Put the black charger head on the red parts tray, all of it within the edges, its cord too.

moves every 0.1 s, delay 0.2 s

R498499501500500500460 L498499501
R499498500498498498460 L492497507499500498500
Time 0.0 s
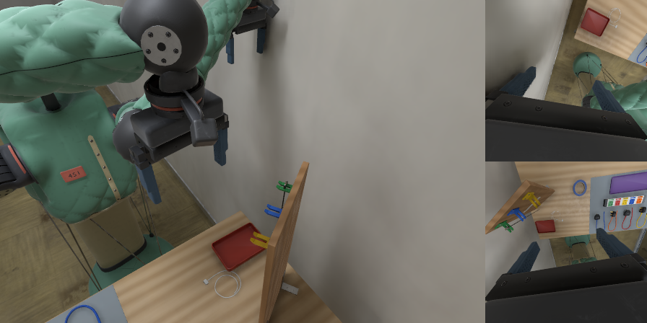C541 R484578329500600500427500432110e359545324 L505585466500600500427500432110e450587371

R500498499495495495460 L483494516497499496500
R500500500493491492460 L473491525496499494500
R500504502491489490462 L467489531495499492500e500487508
R501508502491488488500 L464488533494499492500e499482511
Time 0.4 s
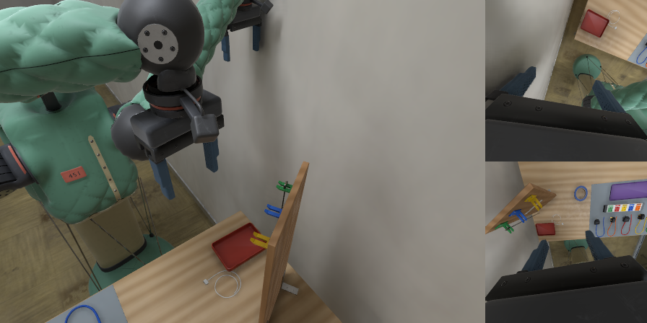C541 R485578328507600494432500426070e355545323 L499583473505600496427501431110e448581374

R503511502491488488500 L464489533495499493500e494478512
R504513503492488488500 L464490533496499494500e500481514
R505514505492488487500 L463491533496500495500e502481516
R506515506492488487500 L463491533496500495500e495476518
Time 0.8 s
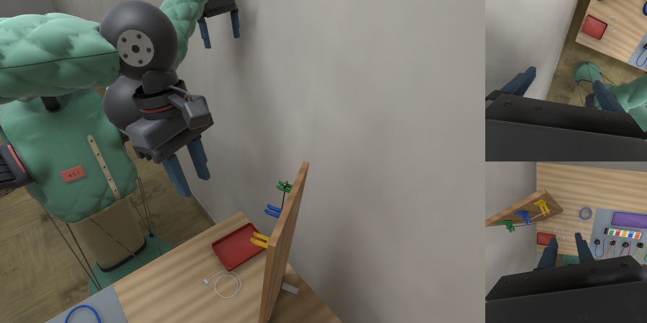C541 R486583329527595484447500415034e347545319 L483579487517598489429504430110e447570381

R505515509493488486500 L462491534496500496500e488472519
R505516511493488486500 L461492534497500497500e487472520
R506517512493488486500 L460492534497500497500e486473521
R508518513494489485500 L460492533498500498500e485475522
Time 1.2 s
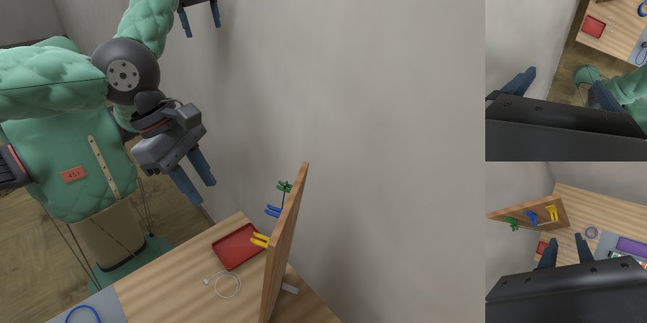C541 R489590333549585480464499407034e339547313 L467575501524596483429505430110e442555393

R509519514494490485500 L461493532498501499500e485477522
R511520517494490485500 L461494532498501500500e485477523
R513521522495491484500 L460494534e483477525
R514520526495493484500 L462495532499501501500e484480523
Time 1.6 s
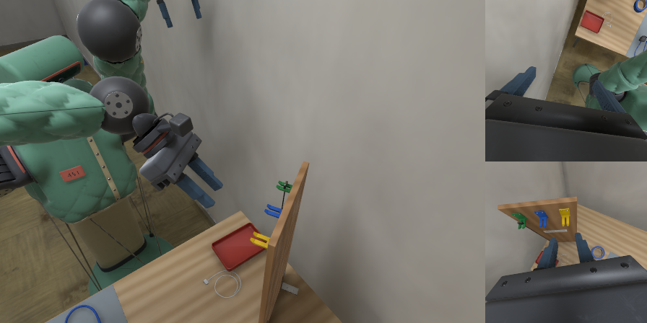C541 R493599339569570482479497402034e336549310 L449573515526594479428504430110e433541406

R516519529496495484500e516494512 L463496530499501502500e486483522
R518518532497498485500e525497511 L467496527499501502500e488486519
R521516536497502486500 L473497522500501502500e502492516
R526515541498506486500 L478498517500501502500e519497513
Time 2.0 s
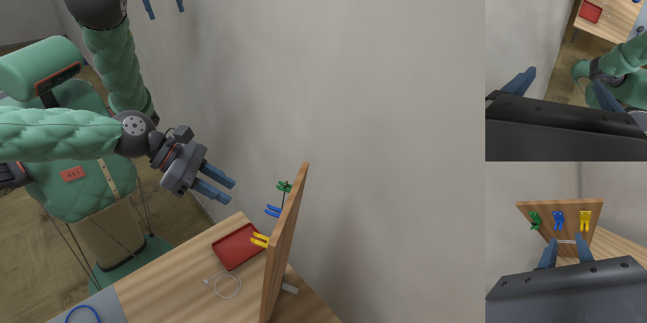C541 R500608351585551484485495401034e341547314 L433571528524594477427501431110e425531418

R528510540500511488500 L490499508e519502505
R526505538501514492500
R518500531501514495500
R510497523501511497500
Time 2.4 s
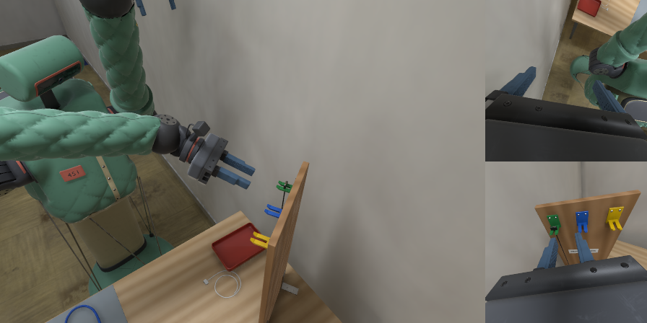C541 R512614368589536471470498405034e363550321 L428571532522595476427500432110e430529423

R502496511501506498500
hold
R497498497500500500500 L498498497
hold
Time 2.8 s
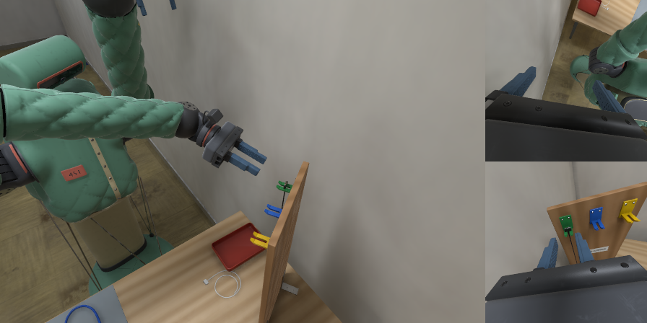C541 R515613375586534462460500408034e371549328 L427571533522595476427500432110e429529423

hold
R500499502
L498499503
R497497501 L496498502
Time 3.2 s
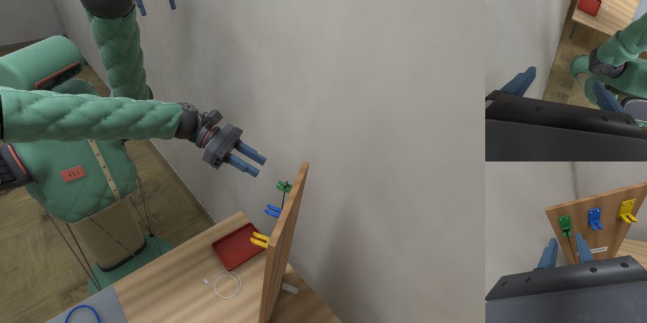C541 R515614374586534462460500408034e371549328 L427571532522595476427500432110e430529423

R496496501 L495498501
L496498500
hold
hold
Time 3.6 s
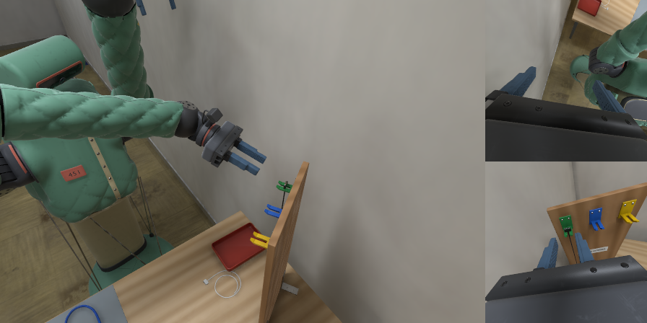C541 R515613375586534462460500408034e371548329 L427570533522595476427500432110e429529424

hold
R504501498
R509504494
R513506492
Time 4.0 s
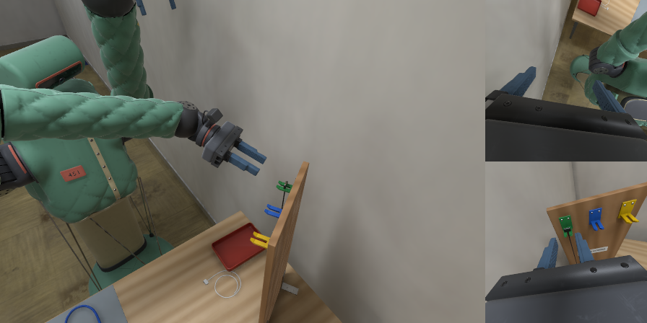C541 R516613374586534462460500408034e372549329 L427570533522595476427500432110e429529424

R516506491e515510499
R518506491
R519506492
R516505492
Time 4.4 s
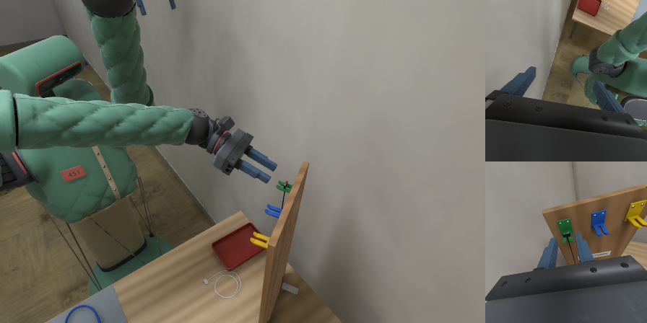C541 R524617370586534462460500408034e377552328 L427570533522595476427500432110e429529424

R512504494
R508503496
R506501497
R502499498
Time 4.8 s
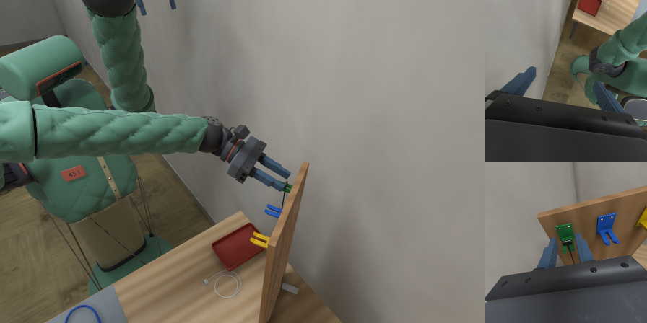C541 R531620368586534462460500408034e381556328 L427570533522595476427500432110e429529424

hold
hold
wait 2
R498499499
R497499498
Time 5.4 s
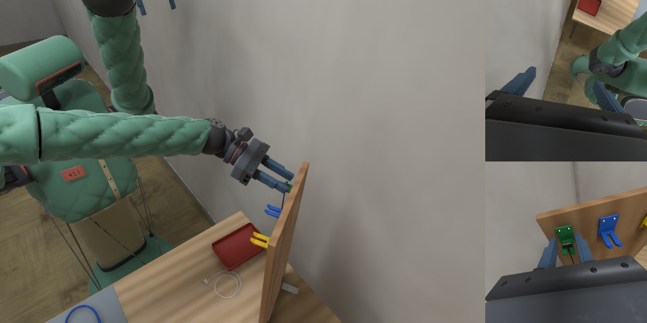C541 R532620367586534462460500408034e382556328 L427570533522595476427500432110e429529424

hold
hold
hold
R498498501500500500496
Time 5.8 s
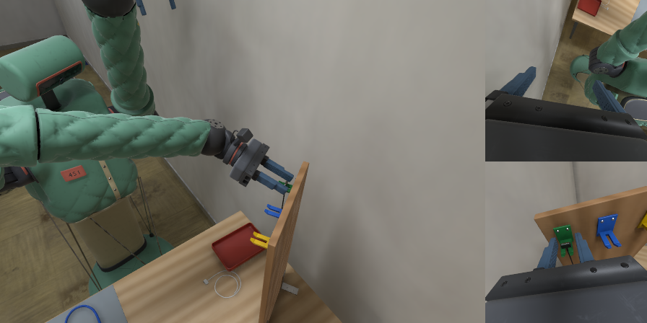C541 R531620367586534462460500408034e382557327 L427570533522595476427500432110e429529424

hold
R499498500500500500496
R498498500500500500496
hold
R498498500500500500496
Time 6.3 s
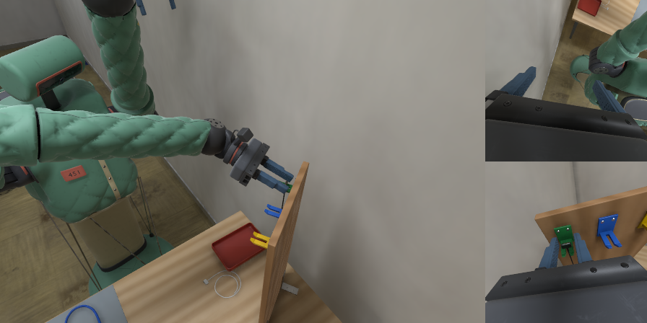C541 R532620367586534462460500408030e382557327 L427570533522595476427500432110e429529424

R498498500500500500496
hold
R498498500500500499496
hold
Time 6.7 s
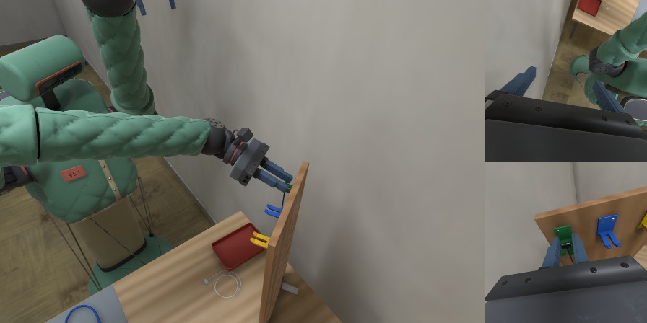C541 R531620367586534462460500408023e382556327 L427570533522595476427500432110e429529424

R498499500500500500496
hold
R498499500500500500496
R498499500500500500505
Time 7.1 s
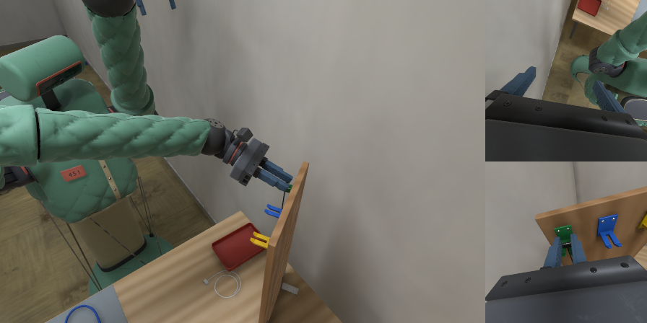C541 R531620367586534463460500408019e382557327 L427570533522595476427500432110e429529424

hold
hold
hold
hold
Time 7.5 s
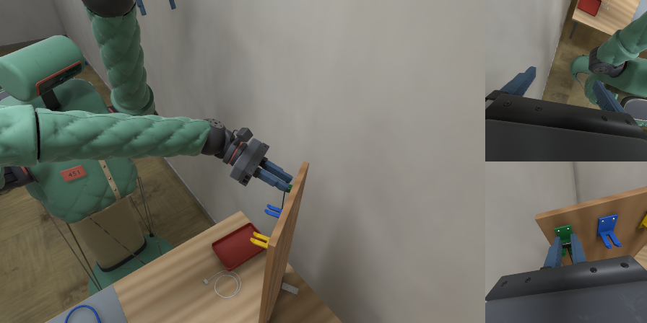C541 R531620367586534463460500408018e382557327 L427570533522595476427500432110e429529424

hold
R497498500
R496496500
R493494502
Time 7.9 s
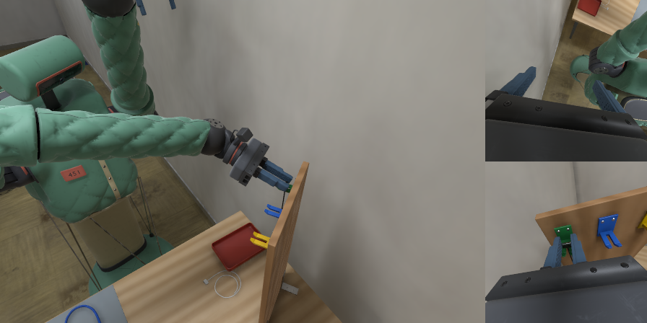C541 R531620367586534463460500408018e382557327 L427570533522595476427500432110e429529424

R490493503
R488494505500496500500
R485494507500491500500e487501488
R482495509500490500500e484501485
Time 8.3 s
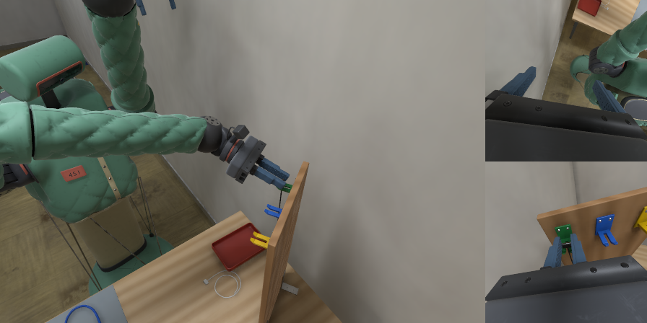C541 R528618368587534465462500407018e379555326 L427570533522595476427500432110e429529424

R479495511500489500500e483502484
R477496514500489500500
R474497517500489500500
R471497519500490500500
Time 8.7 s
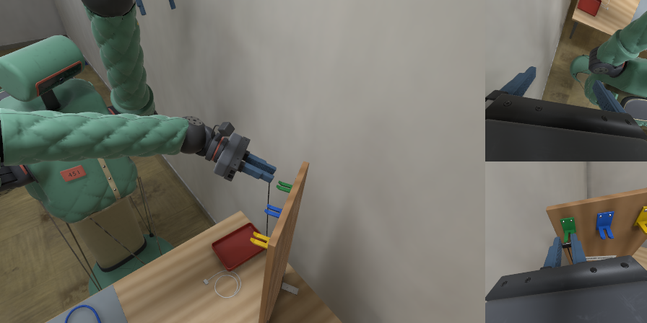C541 R520617373592534479478500403018e370554320 L427570533522595476427500432110e429529424

R469499520500490500500e481503485
R468501522500489500500e482504486
R468502523501489500500e484506485
R469504522501490500500e486508485
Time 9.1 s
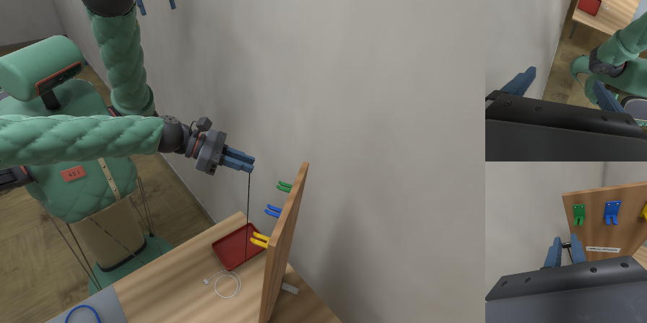C541 R507617382594534493493500400018e361555314 L427570533522595476427500432110e429529424

R471506521500490500500e489509485
R474507520500489500500e490511484
R477508519500489500500e493513484
R480508516500489500500e494514485
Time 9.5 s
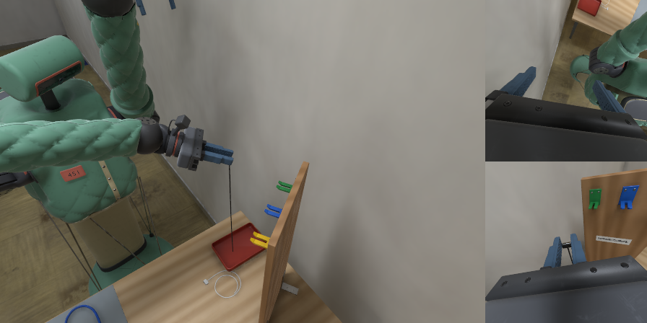C541 R494620391594534508509500400018e355557308 L427570533522595476427500432110e430529424

R483507514500490500500
R485506513500490500500
R488505510500489500500
R491505508500489500500
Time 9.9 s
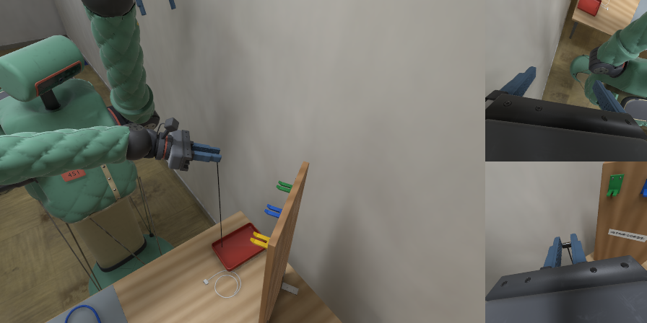C541 R487623397591534523524500403018e352562302 L427570533522595476427500432110e430529424

R493505505500489500500e498521482
R495504503500489500500e499524481
R497503502500490500500
hold
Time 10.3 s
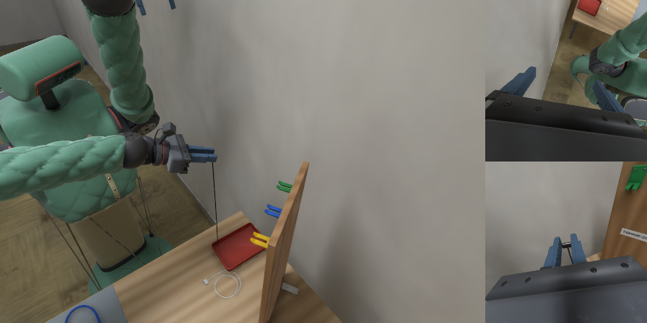C541 R484626399586534537540500408018e351569296 L427570533522595476427500432110e430529424

R499499501
hold
hold
hold
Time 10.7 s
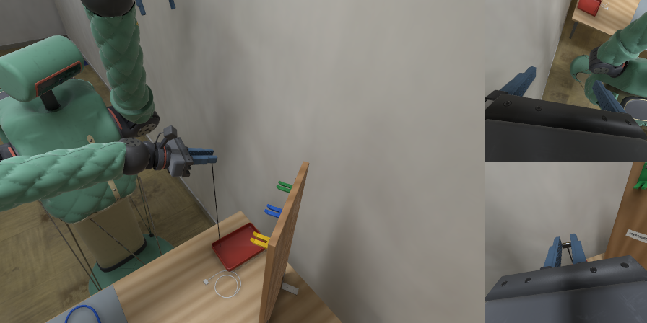C541 R484626399584534541544500410018e350570295 L426570533522595476427500432110e429529424

hold
R500499500
R500499500
hold
